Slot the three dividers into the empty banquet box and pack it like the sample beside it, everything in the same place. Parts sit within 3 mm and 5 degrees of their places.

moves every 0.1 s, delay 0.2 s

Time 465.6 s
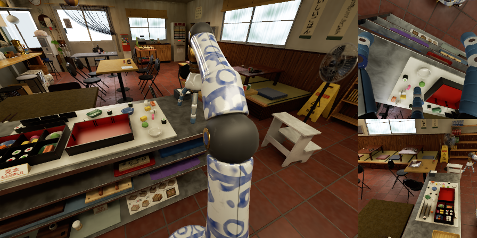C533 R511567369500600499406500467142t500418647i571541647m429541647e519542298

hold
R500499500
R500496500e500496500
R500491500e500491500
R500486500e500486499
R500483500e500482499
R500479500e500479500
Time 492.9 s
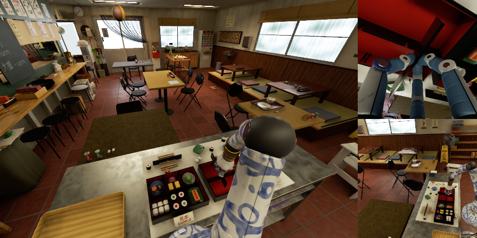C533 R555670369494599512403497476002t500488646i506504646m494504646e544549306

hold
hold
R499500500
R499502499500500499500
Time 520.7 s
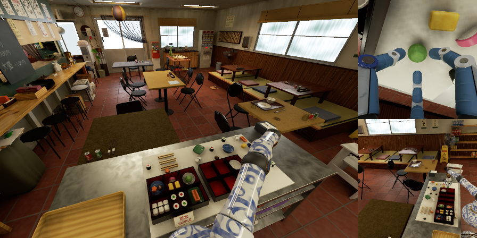C533 R624688395500600500595500531046t500469647i527515647m473515646e570613336

hold
hold
Rt500503500i497499500m502499500
Rt500505500i496498500m504498500
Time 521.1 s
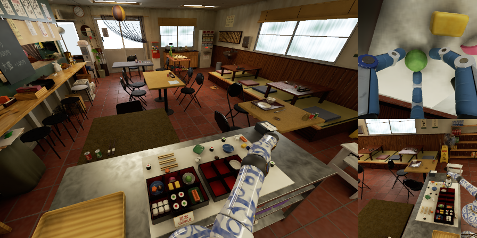C533 R625692395500600500595499532046t500469647i527515647m473515646e570614336

Rt500505500i496498500
Rt500505500i496497500m504498500
Ri496498500m504497500
Rt500503499i497498499m503498499
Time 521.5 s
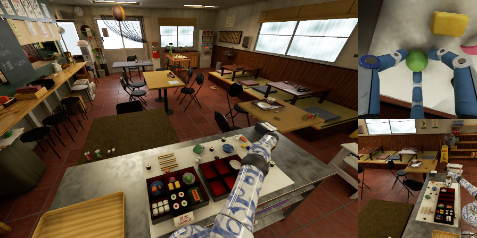C533 R625692395501600501595499532038t500474647i523514647m476514647e570613336

Ri496498498m504497498
hold
hold
Ri498499499m503498499
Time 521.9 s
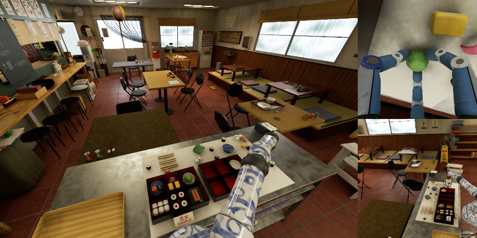C533 R625692395501600501595499532035t500474647i522513646m477513646e570614336

hold
R500498500
R500490500
R498480500
R491467500
R481461501
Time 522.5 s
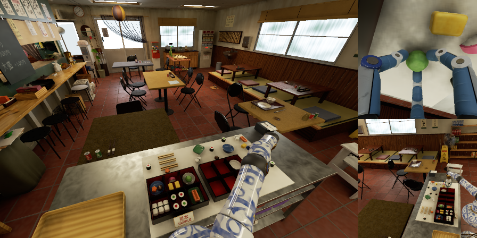C533 R625689395501600501595499532035t500475646i522513646m477513646e569610336

R463469504499501501500
R448485505e456459509
R441496506499501501500
R444501505
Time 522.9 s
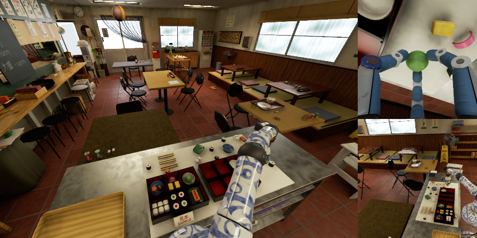C533 R613676396500600500595500531035t500475646i522513646m477513646e556592339

R454502504499501501500
R466502503
R482501502
hold
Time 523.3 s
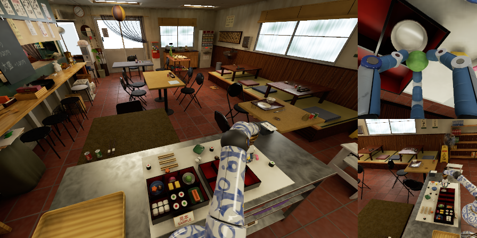C533 R592676398500600500595500530035t500475646i522513646m477513646e542583340

hold
hold
R499508500499502499500
R499516501498504498500
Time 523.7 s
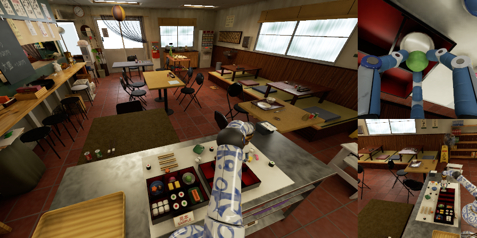C533 R589676399499600499595501530035t500475646i522513646m477513646e541583340

R499518502497504498500
R500516501498504499500
R500513500498503499500
R500509500
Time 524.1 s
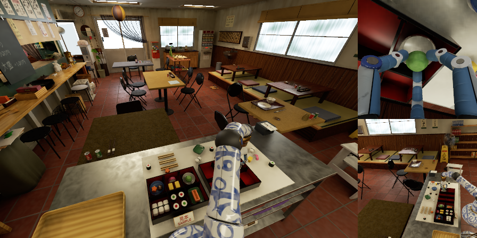C533 R588683399501600496597500526035t500475646i522513646m477513646e541588343

hold
Rm502499499
R500500500t500501500i499500500m501500500
Rt500499500i501500500m499500500
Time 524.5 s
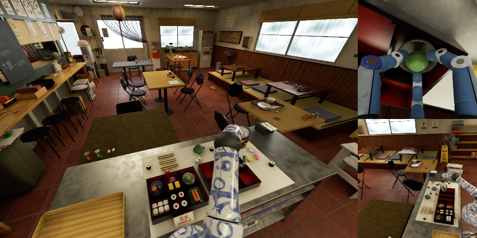C533 R588686399502600495597499524035t500475646i522513646m477513646e541590344

Rt500498500i501501500m499501500
Rt500498500i502501500m498501500
Rt500498500
Rt500498500i502501500
hold
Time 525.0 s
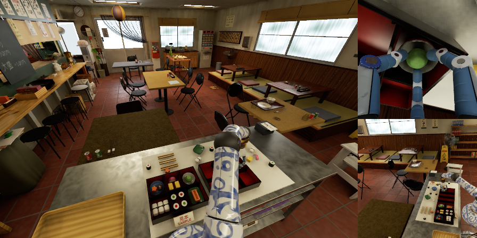C533 R588686399502600495597499524038t500473647i523513646m476514646e541590344

hold
hold
R501494497498501497500
R501490495497501495500t500503500i498499500m502499500
R500493495496500495500t500505500i496498500m504498500
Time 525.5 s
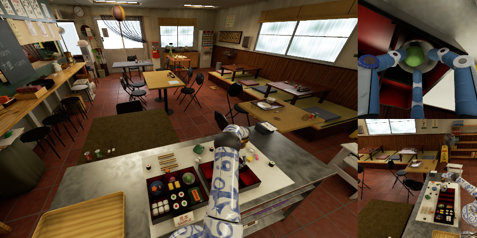C533 R588686399502600494597499523041t500471647i525514646m475514647e540590344

R501498496496499496500t500505500
R502501496497499497500t500502499m503498499
R501501497497500497500t500503499i496497499m505497499
R500503497498500497500t500501500i499499500m501499500
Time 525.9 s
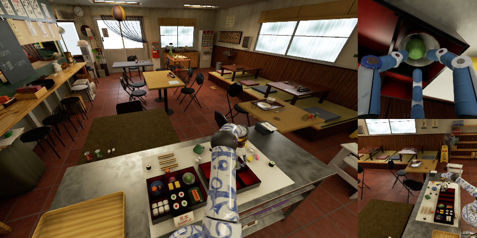C533 R589683396509599489597494524033t500476647i521513646m478513647e537589344

R500505499t500503500i497498499m503498499
R500504499t500499501i501501501m499501501
hold
hold
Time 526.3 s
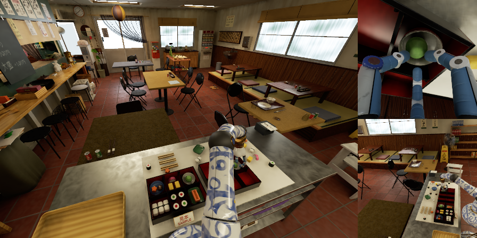C533 R589685396512598487597491524028t500478646i519511646m481511646e536590345

Rm499500500
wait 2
R501501500
R502501501
R503501502
R504500502
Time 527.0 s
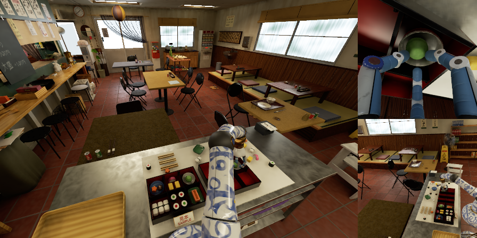C533 R590685396512598487597491524031t500476647i520512647m480512646e536591345

R504500502
hold
R501499500t500499500i501501500m499501500
R500495500t500498500
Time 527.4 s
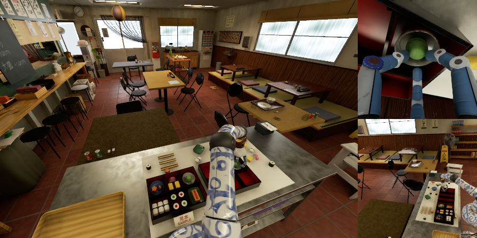C533 R591685396512598487597491524031t500476647i520512647m480512646e537592346

R500489500
R500483500t500499500i501500500
R500481500
R500487500
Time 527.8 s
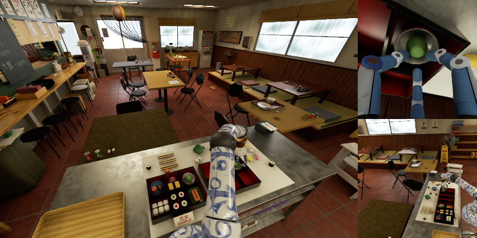C533 R591683396512598487597491524034t500475647i521513647m479512646e537591345

hold
hold
hold
R491496502499497501500t500495500i505503500m495503500
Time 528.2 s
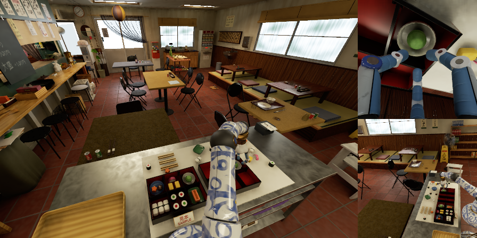C533 R591678396512598487597491524034t500475647i522513647m479512646e537588344

R480492505499492501500t500489500i509505500m490506500
R465494510498486502500t500485500i514508500m486508500
R453499513497481503500t500487500i512507500m488507500
R447502515497479503500
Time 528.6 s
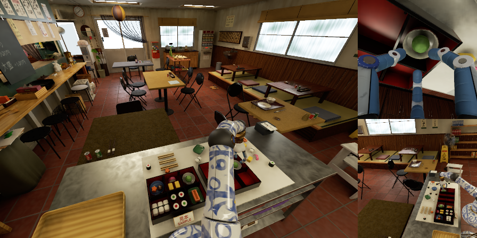C533 R585676398512598487595492532048t500467647i527516647m473516647e534587344

R446502515497478503500
R445502515497478504500
R445503515497478504500
R445503515497477504500
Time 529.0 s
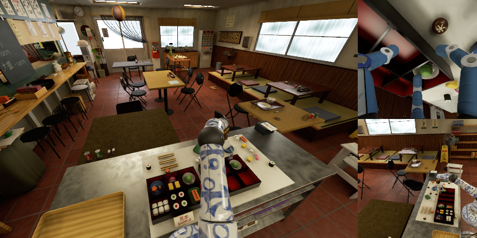C533 R560677405512598487578499563070t500457647i537521647m463521647e522585344

R445502516497477504500
R448502515497479504500
R452503513498481504500
R463507510499485503500
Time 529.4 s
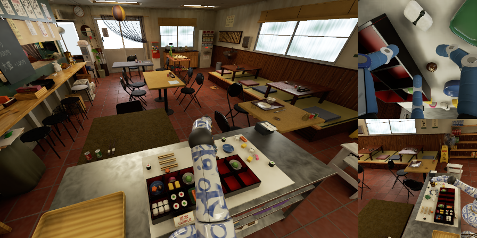C533 R539678411511598486555506583070t500457647i537522647m463521647e516587345

R476510506499490502500
R489507503
hold
hold
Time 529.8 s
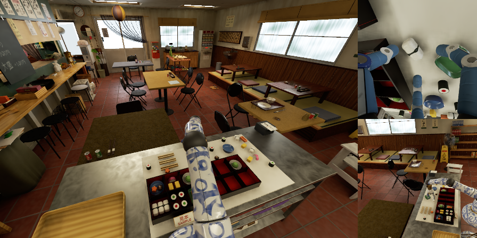C533 R525681414511598486538509592070t500457647i537522647m463521647e511592346

hold
hold
R500512500500499500500
R499523500501498500500
R499524500501498500500
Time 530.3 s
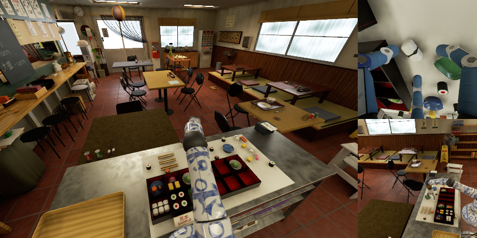C533 R525683414510598486538509592070t500457647i537522647m463521647e511593347

R499517499
R500509500
hold
hold
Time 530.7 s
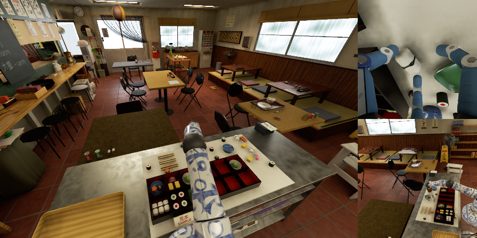C533 R525690414511599487536509593070t500457647i537522647m463521647e510596348

Rt500503500i497498500m502499500
Rt500505500i495497500m504497500
Rt500505500
Rt500506500i495497500m504497500
Rt500505500i496498500m504498500
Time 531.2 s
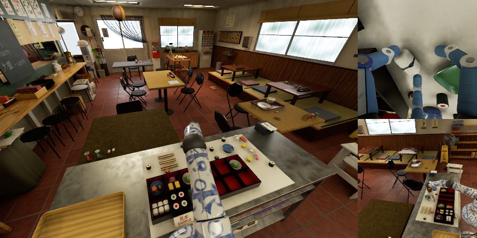C533 R525691414511599487536508593062t500461647i534519647m466520647e510597348

Rt500503499i496498499m504498499
Ri497498499m505497499
Rt500504499i495497499m506495499
Rt500505499
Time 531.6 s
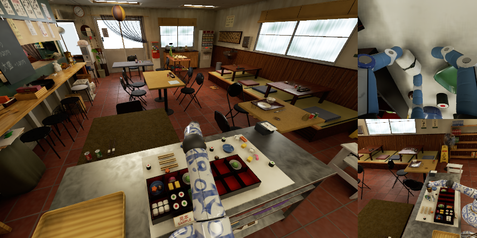C533 R525691414511599487536508593056t500463647i529517646m468520646e510597348

Rm504496499
hold
R500498499
R500491499
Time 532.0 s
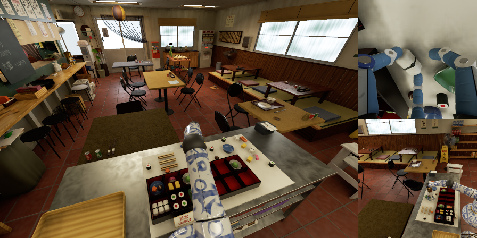C533 R525691414511599487536508593052t500464647i526515646m469519647e510597348

R501481499e496490496
R503468496501504500500m503495499
R507460490501511500500
R516468478502524500500
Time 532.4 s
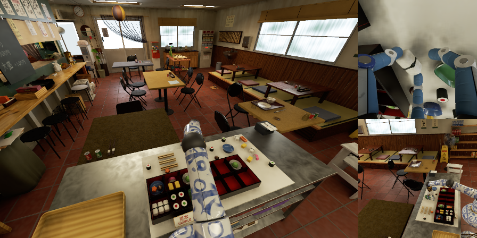C533 R525685414510599487537508593052t500464647i525515646m469519647e510594347

R523482468503535500500
R526492464502540500500
R527498463501541500500
R528501463501541500500
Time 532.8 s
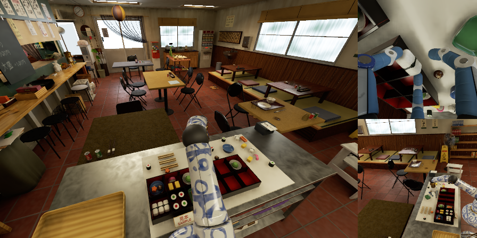C533 R534674402505599488575505566052t500464647i525515646m469519647e510576339

R527501463500540500500
R527501463499540501500
R527501463499540501500
R527501463498541500500
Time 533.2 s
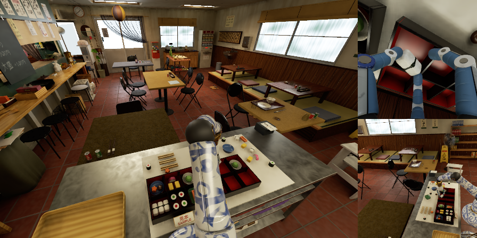C533 R545674386497599488599505511052t500464647i525515646m469519647e513568334

R526501463497540500500
R525501465496539501500
R524501468496536501500e507499500
R520501474496529501500
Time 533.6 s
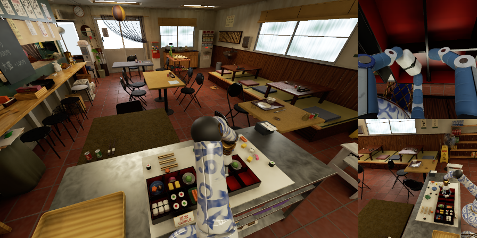C533 R556675370489599489588505453052t500464647i525515646m469519647e517564331

R514501480497521500500
R507500489498511500500
hold
R500500500499500500500
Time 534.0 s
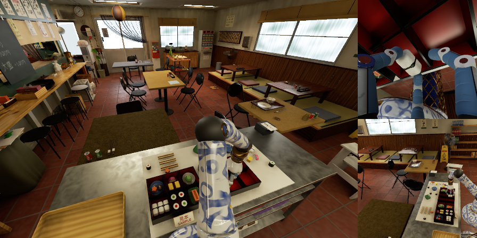C533 R563675362485598490568503427052t500464647i525515646m469519647e519564331

hold
R500501500
R500506500500500500500
R500512500
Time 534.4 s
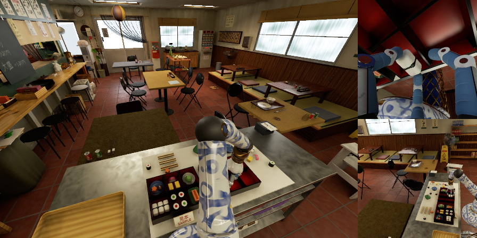C533 R563675362485598489568502427052t500464647i525515646m469519647e519565331

R500517501500500501500
R500518501500501502500
R500516500
R500512500
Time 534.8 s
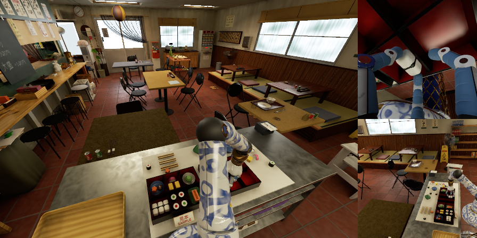C533 R563681362484598489568503426052t500464647i525515646m469519647e520567333

R499509500
R499506501501500501500
R500503500
Rt500503499m502496499
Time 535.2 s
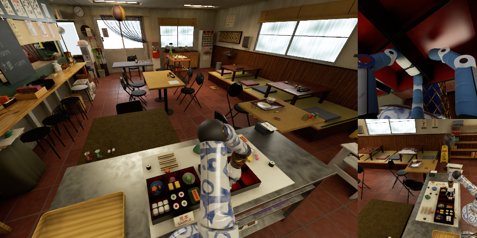C533 R562686362483598489567504426052t500464647i525515646m469519647e522570336

Rt500501500m501499500
Rt500499500m499500500
Rt500498500i501501500m499501500
Rt500498500i502501500m498501500
Rt500498500i503502500m498501500
